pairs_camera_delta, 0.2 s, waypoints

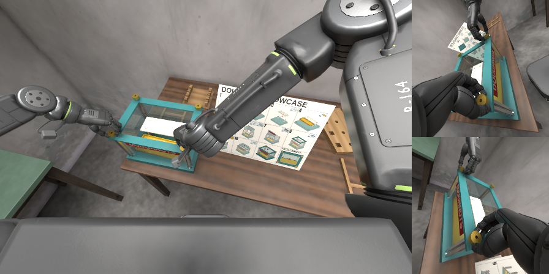R -72 32 515, -2 52 85, -60 -68 41, 16, tips 10 23 104, 20 53 106, 5 51 104, -8 34 52, -18 33 47. L -335 -11 546, -2 53 85, -95 26 -18, 18, tips 14 -24 105, 21 -53 105, 5 -54 105, -8 -34 50, -17 -33 45. Base. Head 0 58. Camera 667, 0 -52 -85

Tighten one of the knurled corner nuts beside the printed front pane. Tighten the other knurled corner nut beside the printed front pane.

R: position x=+2 y=+1 z=+0 rotation rx=-0.1 ry=+8.8 rz=+12.2 grip=-15 thumb thumb_x=+4 thumb_y=+16 thumb_z=-5 index index_x=-2 index_y=-8 index_z=-3 middle middle_x=+0 middle_y=-4 middle_z=-2 ring ring_x=+0 ring_y=+0 ring_z=-3 little little_x=+0 little_y=+1 little_z=-3 | L: position x=+1 y=-2 z=+0 rotation rx=-0.1 ry=+18.5 rz=+28.5 grip=-15 thumb thumb_x=-1 thumb_y=-16 thumb_z=-5 index index_x=-2 index_y=+8 index_z=-2 middle middle_x=+0 middle_y=+7 middle_z=-3 ring ring_x=-1 ring_y=-1 ring_z=-2 little little_x=+0 little_y=-1 little_z=-2 | base forward=+0 left=+1 turn_left=+0.0 | head pan=-0.3 tilt=-0.4
